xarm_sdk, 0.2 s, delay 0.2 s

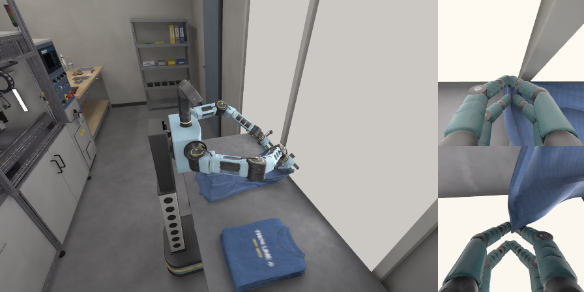R 688 -197 987, 67 -3 -74, 5 100 0, 0, tips 19 -4 131, 19 7 133, -19 3 132, -19 -6 132. L 705 135 932, 67 -1 -75, -1 -100 0, 0, tips 18 2 131, 19 -7 133, -19 -5 133, -19 10 132. Base. Camera -42 -998 1810, 23 80 -56, 96 -27 1
right.set_servo_cartesian([688.2, -196.7, 987.2, 179.8, 42.3, 177.2])
right.set_gripper_position(0)
right.move_thumb(18.6, -3.7, 130.9)
right.move_index(18.6, 6.7, 132.6)
right.move_middle(-18.6, 3.3, 132.2)
right.move_ring(-18.6, -5.8, 131.7)
left.set_servo_cartesian([705.2, 135.4, 931.8, 179.8, -41.7, -0.3])
left.set_gripper_position(0)
left.move_thumb(18.3, 1.7, 131.4)
left.move_index(18.6, -7.2, 132.6)
left.move_middle(-18.6, -5.1, 132.5)
left.move_ring(-18.6, 9.9, 131.9)
base.move(0.0, 0.0, 0.0)

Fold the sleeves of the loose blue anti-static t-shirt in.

right.set_servo_cartesian([659.3, -220.1, 1052.6, 180.4, 46.3, 177.4])
right.move_thumb(18.8, 25.0, 110.6)
right.move_index(18.6, -36.2, 96.1)
right.move_middle(-18.6, -37.5, 95.8)
right.move_ring(-18.6, 34.3, 98.2)
left.set_servo_cartesian([686.7, 184.0, 991.9, 180.0, -42.6, 2.6])
left.move_thumb(18.4, -26.7, 110.5)
left.move_index(18.6, 34.6, 97.9)
left.move_middle(-18.6, 37.2, 96.6)
left.move_ring(-18.6, -32.0, 99.3)
base.move(0.1, 0.0, 0.0)
